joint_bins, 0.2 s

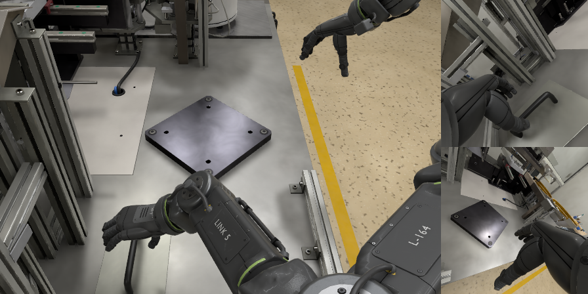R joints 130 15 -102 119 -92 79 -77, 409 35 274, 0 0 -100, 100 0 0, 81, tips 13 -10 103, 18 89 104, 3 90 105, -11 90 102, -24 88 86. L joints 59 95 -78 116 28 -56 87, 459 512 87, 20 15 -97, -77 -59 -25, 54, tips 13 -6 105, 18 -73 105, 3 -73 105, -10 -73 102, -23 -74 92. Torso joints 588. Camera 71 696 683, 51 -53 -67, -71 -70 1

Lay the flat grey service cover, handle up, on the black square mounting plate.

128 128 128 128 128 128 128 255 128 128 128 128 128 128 128 128 128 128 128 128 128 128 128 126 125 126 124 124 131 132 161 128 126 129 128 131 128 128 131 128 128 130 128 128 131 128 128
